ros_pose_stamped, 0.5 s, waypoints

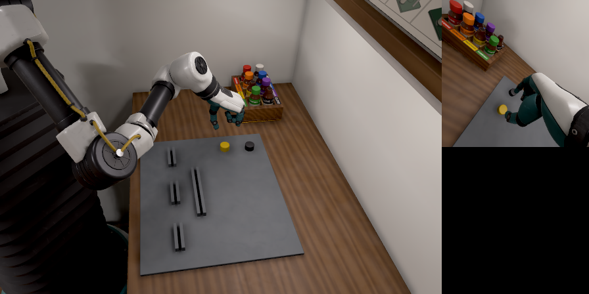R 384 -455 95, 0 0 -100, 73 -68 0, 31, tips 15 15 124, 15 78 125, 6 44 75, -10 40 66, -22 39 59. Base. Camera -311 -866 735, 63 39 -67, 55 -84 3
pose: {position: {x: 0.3840, y: -0.4551, z: 0.0952}, orientation: {x: 0.916, y: 0.400, z: 0.002, w: 0.002}}
gripper: {position: 0.0310}
thumb: {thumb_x: 0.0153, thumb_y: 0.0151, thumb_z: 0.1243}
index: {index_x: 0.0151, index_y: 0.0784, index_z: 0.1250}
middle: {middle_x: 0.0064, middle_y: 0.0437, middle_z: 0.0745}
ring: {ring_x: -0.0099, ring_y: 0.0400, ring_z: 0.0658}
little: {little_x: -0.0215, little_y: 0.0389, little_z: 0.0594}
base: {forward: 0.0000, left: 0.0000, turn_left: 0.000}

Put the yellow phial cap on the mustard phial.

pose: {position: {x: 0.3725, y: -0.4566, z: 0.0547}, orientation: {x: 0.932, y: 0.362, z: 0.000, w: -0.002}}
gripper: {position: 0.0313}
thumb: {thumb_x: 0.0153, thumb_y: 0.0150, thumb_z: 0.1243}
index: {index_x: 0.0156, index_y: 0.0784, index_z: 0.1249}
middle: {middle_x: 0.0064, middle_y: 0.0431, middle_z: 0.0740}
ring: {ring_x: -0.0099, ring_y: 0.0400, ring_z: 0.0655}
little: {little_x: -0.0211, little_y: 0.0390, little_z: 0.0589}
